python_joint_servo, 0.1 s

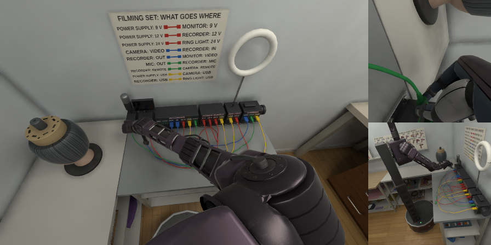R joints 36 10 -34 54 32 -29 -57, 647 -74 58, 56 -26 -79, 47 88 4, 0, tips 13 30 105, 14 48 106, 5 38 53, -9 36 48, -18 35 43. Torso joints 738. Base. Head -35 52. Camera 111 -44 702, 50 -35 -79, -58 -82 0
arm.servo_j([0.625, 0.168, -0.597, 0.942, 0.557, -0.508, -1.000])
arm.gripper.move(0.000)
arm.move_thumb(0.013, 0.030, 0.105)
arm.move_index(0.014, 0.048, 0.106)
arm.move_middle(0.005, 0.038, 0.053)
arm.move_ring(-0.009, 0.036, 0.048)
arm.move_little(-0.018, 0.035, 0.043)
torso.move(0.738)
base.move(0.000, 0.000, 0.000)
head.move(-0.614, 0.908)

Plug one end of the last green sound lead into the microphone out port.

arm.servo_j([0.644, 0.168, -0.604, 0.908, 0.586, -0.491, -1.024])
arm.move_thumb(0.016, 0.061, 0.089)
arm.move_index(0.019, 0.018, 0.089)
arm.move_middle(0.005, 0.038, 0.054)
arm.move_ring(-0.009, 0.036, 0.047)
head.move(-0.615, 0.908)
